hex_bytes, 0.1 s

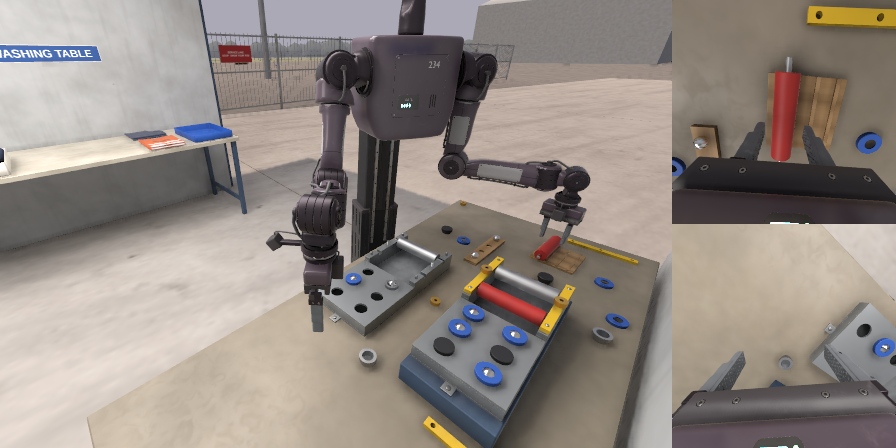R -32 453 485, 0 100 0, 8 0 100, 110. L 736 547 905, 0 100 0, 64 0 -77, 52. Base. Camera 619, 0 48 88, 100 0 0

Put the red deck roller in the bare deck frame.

80080080080080080000080C802846800800800869800800800
